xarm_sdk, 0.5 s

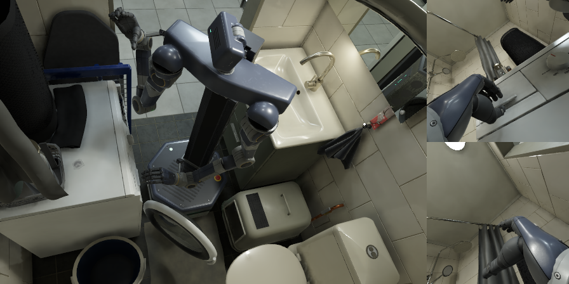R 141 -345 1332, 82 40 41, -15 -54 83, 96, tips 15 -12 123, 21 106 124, 4 106 125, -13 107 122, -28 104 102. L 348 -110 746, 63 -76 -18, -11 13 -98, 18, tips 15 -30 124, 22 -62 125, 4 -63 125, -13 -63 122, -28 -65 109. Camera 842 187 2171, -51 -7 -86, -48 85 21
right.set_servo_cartesian([141.0, -345.3, 1331.7, 63.7, -22.4, 127.0])
right.set_gripper_position(850)
right.move_thumb(15.0, -12.0, 123.1)
right.move_index(21.1, 105.7, 124.2)
right.move_middle(4.0, 106.3, 125.3)
right.move_ring(-12.5, 106.7, 121.6)
right.move_little(-28.1, 104.4, 102.2)
left.set_servo_cartesian([347.6, -109.7, 746.4, -100.1, 0.0, -140.2])
left.set_gripper_position(157)
left.move_thumb(14.5, -30.1, 123.7)
left.move_index(21.6, -62.4, 125.3)
left.move_middle(4.1, -63.2, 125.2)
left.move_ring(-12.5, -62.9, 121.9)
left.move_little(-27.9, -64.7, 109.2)

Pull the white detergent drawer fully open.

right.set_servo_cartesian([141.1, -345.4, 1331.7, 63.7, -22.4, 127.0])
left.set_servo_cartesian([358.7, -121.7, 746.6, -100.1, 0.1, -140.3])
left.set_gripper_position(171)
left.move_thumb(14.5, -29.9, 123.7)
left.move_index(21.0, -63.8, 125.1)
left.move_middle(4.1, -63.0, 125.2)
left.move_ring(-12.6, -63.9, 122.0)
left.move_little(-27.8, -65.4, 109.1)
